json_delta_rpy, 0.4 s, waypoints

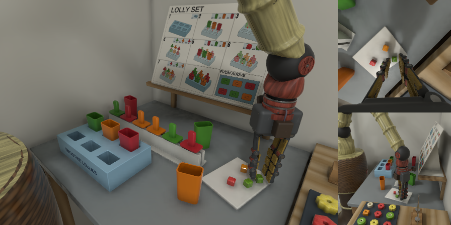R 543 -399 43, 0 0 -100, 56 -83 0, 27. Camera 74 -431 394, 75 51 -42, 57 -82 1

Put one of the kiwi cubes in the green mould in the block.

{"arm": {"position": {"x": -0.3, "y": 0.4, "z": -5.1}, "rotation": {"roll": -0.3, "pitch": 0.1, "yaw": 0.0}}}
